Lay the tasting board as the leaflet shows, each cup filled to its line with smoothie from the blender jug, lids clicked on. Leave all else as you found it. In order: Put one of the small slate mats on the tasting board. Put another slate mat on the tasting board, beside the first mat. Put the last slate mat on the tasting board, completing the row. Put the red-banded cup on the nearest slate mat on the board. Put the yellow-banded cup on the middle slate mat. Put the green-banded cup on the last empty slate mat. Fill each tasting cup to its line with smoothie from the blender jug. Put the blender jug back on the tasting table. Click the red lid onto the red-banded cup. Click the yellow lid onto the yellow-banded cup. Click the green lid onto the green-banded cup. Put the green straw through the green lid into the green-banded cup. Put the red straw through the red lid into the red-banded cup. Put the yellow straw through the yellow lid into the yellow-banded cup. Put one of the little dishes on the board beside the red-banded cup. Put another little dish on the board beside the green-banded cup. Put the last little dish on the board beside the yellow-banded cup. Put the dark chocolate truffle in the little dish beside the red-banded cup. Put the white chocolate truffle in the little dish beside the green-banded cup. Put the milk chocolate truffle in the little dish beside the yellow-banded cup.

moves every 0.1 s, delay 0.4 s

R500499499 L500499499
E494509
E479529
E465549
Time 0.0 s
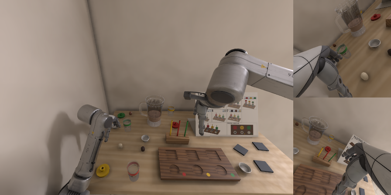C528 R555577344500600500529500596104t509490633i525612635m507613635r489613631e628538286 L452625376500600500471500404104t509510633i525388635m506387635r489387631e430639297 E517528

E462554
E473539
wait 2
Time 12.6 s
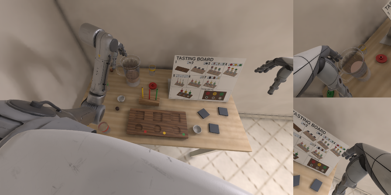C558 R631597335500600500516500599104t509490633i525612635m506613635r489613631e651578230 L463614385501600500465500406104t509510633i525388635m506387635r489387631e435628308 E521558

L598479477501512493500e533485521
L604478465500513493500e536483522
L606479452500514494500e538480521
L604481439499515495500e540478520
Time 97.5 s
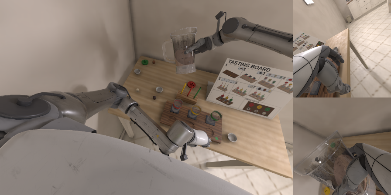C558 R552601383411542481516567572104t509488632i525618633m506608636r489609631e625546292 L564660277509600500401509492069t512492634i526407635m507407636r489457571e460618323 E521558

R500519448t494529502e519503474 L471514502502481498500
R500518449t494529502e517500475 L471514504502481498500
R499518449t493529502r501491501 L471513504502481498500
R500517448t493528502 L470514505502480498500
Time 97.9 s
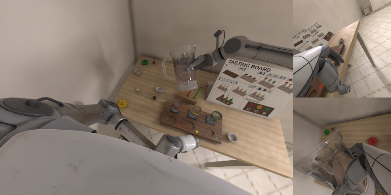C558 R552611362412541474515574566104t509489632i525616633m506609635r489610631e634547282 L554667275513599504407513465069t512492634i526407635m507407636r489457571e448630307 E521558

R500517447t493528502 L470514504503480498500
R501518447t493528502 L470514504503481499500e480504474
R501520450t493528502i498474506 L469514505503481499500e482502477
R500523456t493528502 L469515506503480499500e482502477
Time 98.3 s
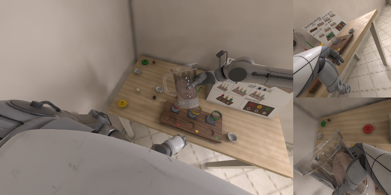C558 R552620341413541474515574566104t509489632i525616633m506609635r489609631e643546271 L542672277514599510421517441069t512492634i526407635m507407636r489457571e436635296 E521558

R500522466500500501500t493528501 L467516506503480499500e483502476
R500518477502500501500t493528501 L466516508503481499500e483501478
R499514486497500500500t493528501 L470514510503483499500e486500483
R498511494489500498500t493528501r500490502 L476511512503486499500e490499489
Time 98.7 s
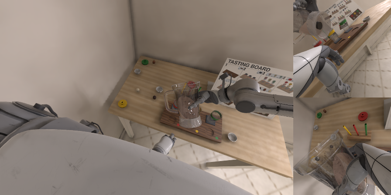C558 R553628320413541474515574566104t509489632i525616633m506608635r489609631e649550258 L530678280513598516441521422069t512492634i526407635m507407636r489457571e427637284 E521558

R498507500485500497500t493528501 L484507510502491500500
R498506501484499497500t493528501
R499505501487499497500t493528501r501491502
R499504500490500497500t493528501i497471506 L499499499
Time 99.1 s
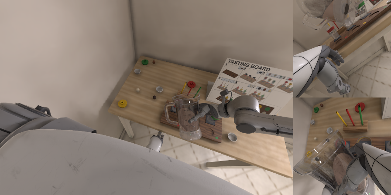C558 R554637309412540474514574566104t509490632i526618633m506609635r489610631e651557251 L517685284509597523465525410069t512492634i526407635m507407636r489457571e420637276 E521558

R499502499492500498500t494528502m501478500e493498515
R499500499494500499500t494528501
R499499500t501539503i499473506m499479499r499496501
R499499500499499499500t501539503m499479499
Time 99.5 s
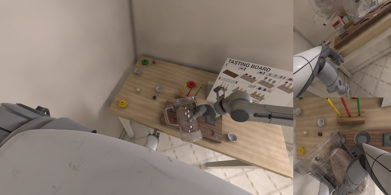C558 R554641309414537466517585549104t509490632i526618633m506609635r489610632e648553260 L514687286508597525472526408069t512492634i526407635m507407636r489457571e419637273 E521558

Rt501539503
Rt501539503r500496501
Rt501539503
Rt501539503
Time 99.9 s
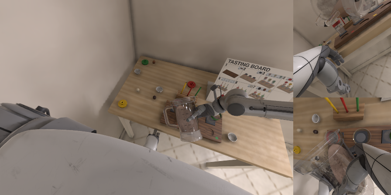C558 R554642309414535463519589542104t509490632i525616633m507609635r490610632e646553264 L514687287507596525472526408069t512492634i526407635m507407636r489457571e419637274 E521558

Rt501539503
Rt501539503
Rt501539503
Rt501539503
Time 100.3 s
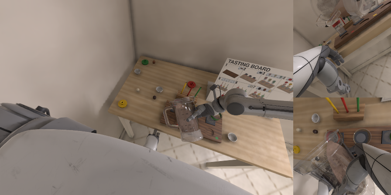C558 R554643309415536462519589542104t509489632i526617633m506609635r489611632e646553264 L514687287507596525472526408069t512492634i526407635m507407636r489457571e419637274 E521558

Rt501539503
Rt501539503
R499498499499500500500t501539503
Rt501539503
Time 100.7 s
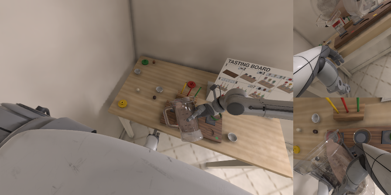C558 R554643309415536462519589542104t509489632i526617633m506609635r489611632e646553264 L514687287507597525472526408069t512492634i526407635m507407636r489457571e419637274 E521558

R499497500t501539503
R499496500499500500500t501539503
R499496499498500500500t501539503
R498497499t501539503
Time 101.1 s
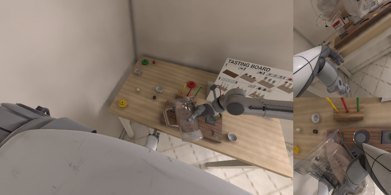C558 R554643309415536462519589541104t509489632i526617633m506609635r489611632e646553264 L514687287507596525472526408069t512492634i526407635m507407636r489457571e419637274 E521558

R498497500498500499500t501539503
R499496500t501539503
Rt501539503
R499496499499500500500t501539503
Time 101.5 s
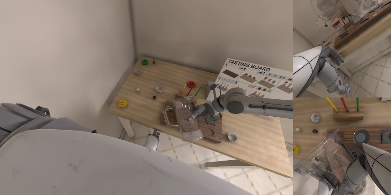C558 R554642309415535461519590540104t509489632i526617633m506609635r489611632e646553265 L514687287507596525472526408069t512492634i526407635m507407636r489457571e418637274 E521558

R499496499498500500500t501539503
Rt501539503
R499497500498500500500t501539503
R499497500t501539503
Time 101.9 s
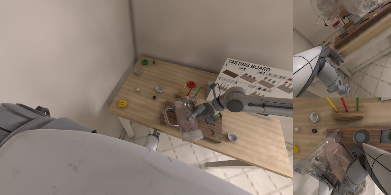C558 R554642309415535461519590539104t509489632i526617633m506609635r489611632e646552265 L514687287507597525472526408069t512492634i526407635m507407636r489457571e419637274 E521558

R499496500499500499500t501539503
R499496499499500499500t501539503
Rt501539503
Rt501539503
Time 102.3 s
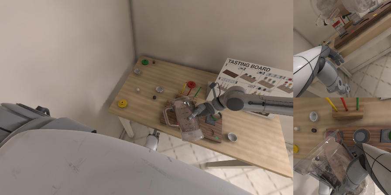C558 R554641309415534460519591536104t509489632i526617633m506609635r489611632e645552266 L514687287507596525472526408069t512492634i526407635m507407636r489457571e419637274 E521558

Rt501539503
Rt501539503
Rt501539503
Rt501539503
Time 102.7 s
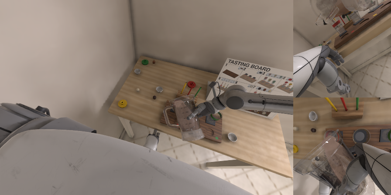C558 R554641309415534460520591535104t509489632i526617633m506609635r489611632e645551266 L514687287507596525472526408069t512492634i526407635m507407636r489457571e419637274 E521558

Rt501539503
Rt501539503
Rt501539503
Rt501539503
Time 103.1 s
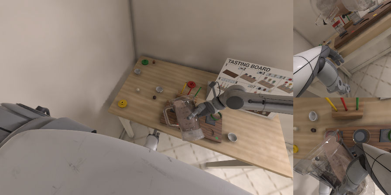C558 R554641309415534460520591535104t509489632i526617633m506609635r489611632e645551266 L514687287507597525472526408069t512492634i526407635m507407636r489457571e419637274 E521558

Rt501539503
Rt501539503
Rt501539503
R499498500499500500500t501539503
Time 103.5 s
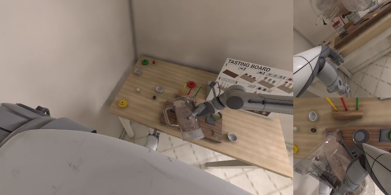C558 R554641309415534460520591535104t509489632i526617633m506609635r489611632e645551267 L514687287507597525472526408069t512492634i526407635m507407636r489457571e419637274 E521558

R498497500t501539503
R498496500499500500500t501539503
R499496499498500500500t501539503
Rt501539503
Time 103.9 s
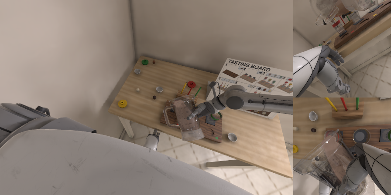C558 R554641309415534460520591535104t509489632i526617633m506609635r489611632e645551266 L514687287507597525472526408069t512492634i526407635m507407636r489457571e419637274 E521558

R499497499t501539503
Rt501539503
Rt501539503
Rt501539503
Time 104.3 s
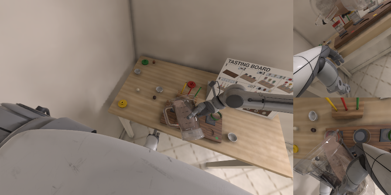C558 R554640309415533459520592533104t509489632i526617633m506609635r489611632e645551267 L514687287507597525472526408069t512492634i526407635m507407636r489457571e419637274 E521558

Rt501539503
Rt501539503
Rt501539503
Rt501539503
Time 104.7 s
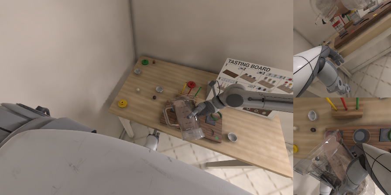C558 R554640309415533459520592533104t509489632i526617633m506609635r489611632e645551267 L514687287507597525472526408069t512492634i526407635m507407636r489457571e419637274 E521558

Rt501539503
Rt501539503
Rt501539503
Rt501539503
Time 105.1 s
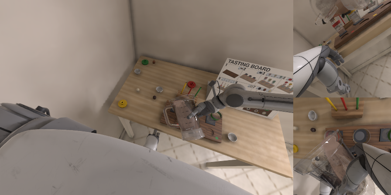C558 R554640309415533459520592533104t509489632i526617633m506609635r489611632e645551267 L514687287507597525472526408069t512492634i526407635m507407636r489457571e419637274 E521558

Rt501539503
Rt501539503
Rt501539503
Rt501539503
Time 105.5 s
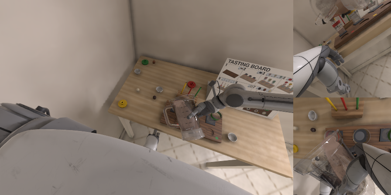C558 R554640309415533459520592533104t509489632i526617633m506609635r489611632e645551267 L514687287507597525472526408069t512492634i526407635m507407636r489457571e419637274 E521558

Rt501539503
Rt501539503
Rt501539503
Rt501539503
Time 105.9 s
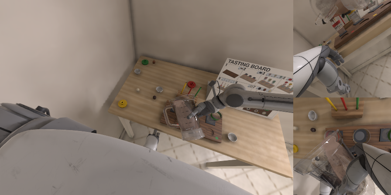C558 R554640309415533459520592533104t509489632i526617633m506609635r489611632e645551267 L514687287507597525472526408069t512492634i526407635m507407636r489457571e419637274 E521558

Rt501539503
Rt501539503
Rt501539503
Rt501539503
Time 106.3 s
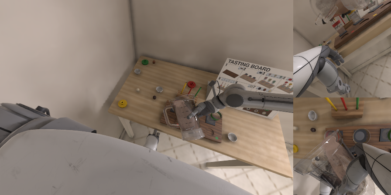C558 R554640309415533459520592533104t509489632i526617633m506609635r489611632e645551267 L514687287507597525472526408069t512492634i526407635m507407636r489457571e419637274 E521558

R499498499499500499500t501539503
Rt501539503
R499497499499500500500t501539503
Rt501539503
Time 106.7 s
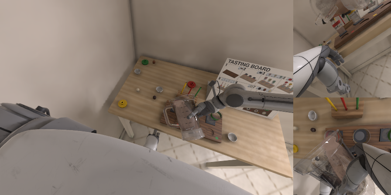C558 R554640309415533459520592533104t509489632i526617633m506609635r489611632e645551267 L514687287507597525472526408069t512492634i526407635m507407636r489457571e419637274 E521558

Rt501539503
Rt501539503
Rt501539503
Rt501539503
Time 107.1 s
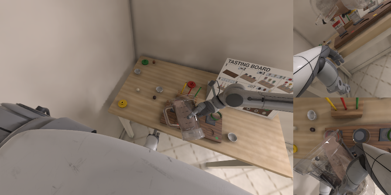C558 R554640309415533458521593532104t509489632i526617633m506609635r489611632e645551268 L514687287507597525472526408069t512492634i526407635m507407636r489457571e419637274 E521558

Rt501539503
Rt501539503
Rt501539503
Rt501539503
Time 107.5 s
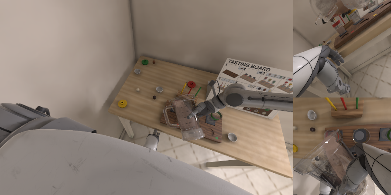C558 R554640309415533458520593532104t509489632i526617633m506609635r489611632e645551268 L514687287507597525472526408069t512492634i526407635m507407636r489457571e419637274 E521558

Rt501539503
Rt501539503
Rt501539503
Rt501539503
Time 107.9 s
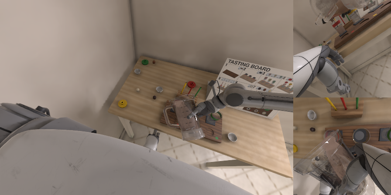C558 R554640309415533458520593532104t509489632i526617633m506609635r489611632e645551268 L514687287507597525472526408069t512492634i526407635m507407636r489457571e419637274 E521558

R499502498506500501500t501539503
R499506497513500502500t501539503
R500502495515500503500t501539503e508503483
R500493496515501503500t501539503
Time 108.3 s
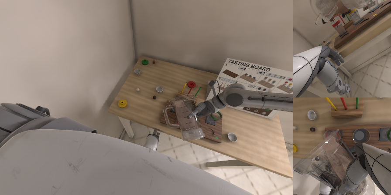C558 R554640309415533458520593532104t509489632i526617633m506609635r489611632e645551268 L514687287507597525472526408069t512492634i526407635m507407636r489457571e419637274 E521558

R500490497513501502500t501539503
R499491498511500502500t501539503
R498493499508500502500t501539503
R498495499505500502500t501539503
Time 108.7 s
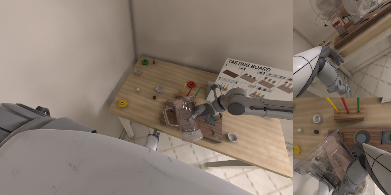C558 R554642309415536463518587545104t509489632i526617633m506609635r489611632e647552263 L514687286507597525472526408069t512492634i526407635m507407636r489457571e419637274 E521558

R499496499503501501500t501539503
Rt501539503
Rt501539503
R498498499500500500500t501539503
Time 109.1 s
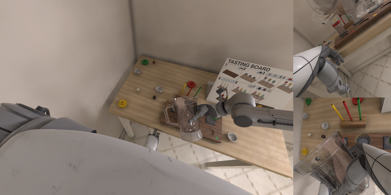C558 R554639309413540469515579559104t509489632i526617633m506609635r489611632e650553256 L514686287507597525472526408069t512492634i526407635m507407636r489457571e418637274 E521558

R498498499501500500500t501539503
Rt501539503
R499497499t501539503
Rt501539503
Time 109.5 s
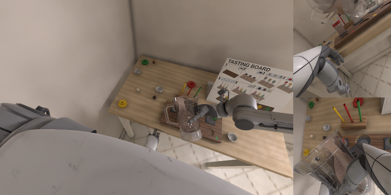C558 R554638309413540471515578561104t509489632i526617633m506609635r489611632e650554254 L514687287507596525472526408069t512492634i526407635m507407636r489457571e418637274 E521558

Rt501539503
Rt501539503
Rt501539503
Rt501539503
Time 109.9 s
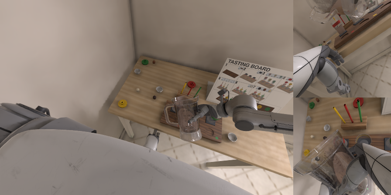C558 R554638309413540472515577562104t509489632i526617633m506609635r489611632e651554254 L514687287507597525472526408069t512492634i526407635m507407636r489457571e419637274 E521558

Rt501539503
R498499499t501539503
Rt501539503
Rt501539503
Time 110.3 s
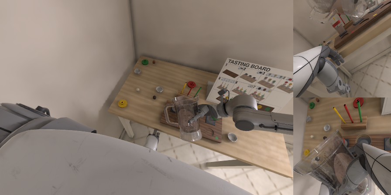C558 R554638309413540472515577562104t509489632i526617633m506609635r489611632e651554253 L514687287507597525472526408069t512492634i526407635m507407636r489457571e419637274 E521558

Rt501539503
Rt501539503
Rt501539503
Rt501539503
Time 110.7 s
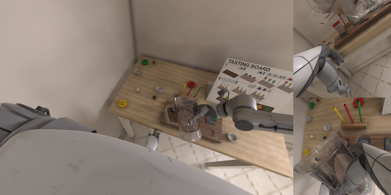C558 R554638309413540472515577562104t509489632i526617633m506609635r489611632e651555254 L514687287507597525472526408069t512492634i526407635m507407636r489457571e418637274 E521558

Rt501539503
Rt501539503
R500496498t501539503 L500499498
R505490496499500500500t501539503 L506495490503499499500
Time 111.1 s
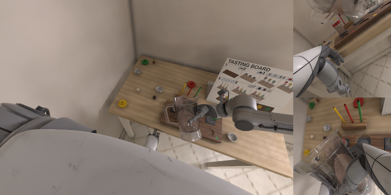C558 R554638309413540472515577562104t509489632i526617633m506609635r489611632e651555254 L514687287507596525472526408069t512492634i526407635m507407636r489457571e418637274 E521558

R513485494498500500500t501539503 L512491483507499498500
R527488489498500499500t501539503 L520486480511500496500
R539497484498500499500t501539503e507475481 L526481484514500495500e529508491
R544504482498499500500t501539503 L526480499515500495500
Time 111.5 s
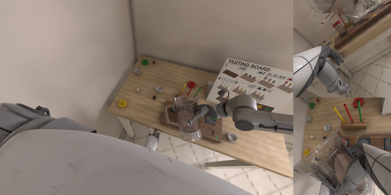C558 R554638309413540472515577562104t509489632i526617633m506609635r489611632e651554253 L514686286507597525472526408069t512492634i526407635m507407636r489457571e419637274 E521558

R542508484t501539503 L522481515514500496500
R533506488501500500500t501539503 L514486522511500497500
R523504492t501539503 L507490520508500497500
R511504495495499498500t501539503 L501495511505500498500
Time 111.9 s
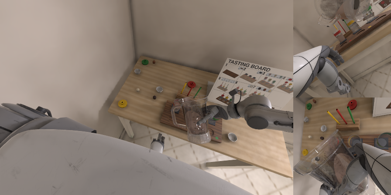C558 R565635305413540471516578560104t509489632i526617633m506609635r489611632e653545247 L522681280512591539474541412069t512492634i526407635m507407636r489457571e428640268 E521558

R502506497487499497500t501539503
R498507500484500497500t501539503 L498499500
R498507502485500497500t501539503
R499501502488500498500t501539503
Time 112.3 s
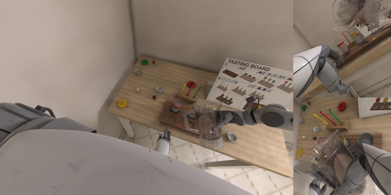C558 R579638300413539471515578561104t509489632i526617633m506609635r489611632e655543238 L529674288515583554477556421069t512492634i526407635m507407636r489457571e433641272 E521558

R499495501491500498500t501539503
R498493500493499498500t501539503
R498494500495499499500t501539503
Rt501539503
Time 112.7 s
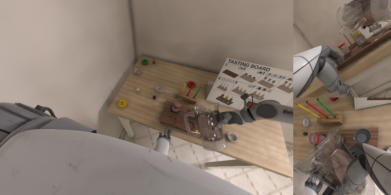C558 R581642299414536464518588545104t509489632i526617633m506609635r489611632e654545245 L529674290516582555477558422069t512492634i526407635m507407636r489457571e434641273 E521558

Rt501539503
Rt501539503
Rt501539503
Rt501539503
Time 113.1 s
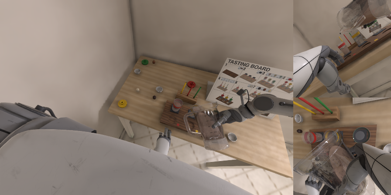C558 R581640299415534460520592535104t509489632i526617633m506609635r489611632e652544249 L529674289516582555477558422069t512492634i526407635m507407636r489457571e434641273 E521558

Rt501539503
Rt501539503
Rt501539503
Rt501539503
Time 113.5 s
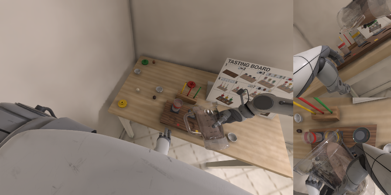C558 R581640299415533459520592535104t509489632i526617633m506609635r489611632e652544249 L529674289516582555477558422069t512492634i526407635m507407636r489457571e434641273 E521558

Rt501539503
Rt501539503
Rt501539503
Rt501539503
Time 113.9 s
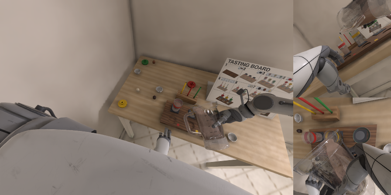C558 R581640299415534459520592535104t509489632i526617633m506609635r489611632e652544249 L529674289516582555477558422069t512492634i526407635m507407636r489457571e434641273 E521558

R498497500499500499500t501539503
Rt501539503
R499497500498500500500t501539503
Rt501539503
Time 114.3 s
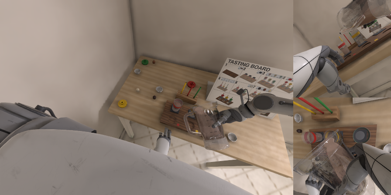C558 R581640299415533459520592535104t509489632i526617633m506609635r489611632e652544249 L529674289516582555477558422069t512492634i526407635m507407636r489457571e434641273 E521558

R499497500499500500500t501539503
R498496499499500499500t501539503
R498496499498500499500t501539503
R498496500t501539503
